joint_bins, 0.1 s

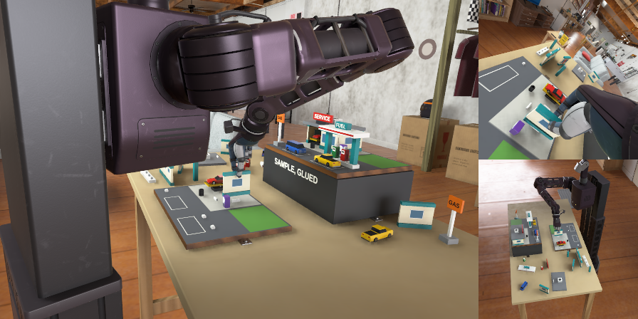R joints 102 11 -118 122 51 -36 60, 338 127 943, 0 0 -100, 27 96 -1, 2, tips 12 29 104, 13 48 106, 6 37 53, -8 35 47, -18 35 43. Torso joints 684. Base. Camera -191 -519 1187, 62 75 -25, 78 -63 3

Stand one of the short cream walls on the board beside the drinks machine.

127 128 128 128 127 128 128 0 128 128 128 128 128 128 128 128 128 128 128 128 128 128 128 128 128 128 128
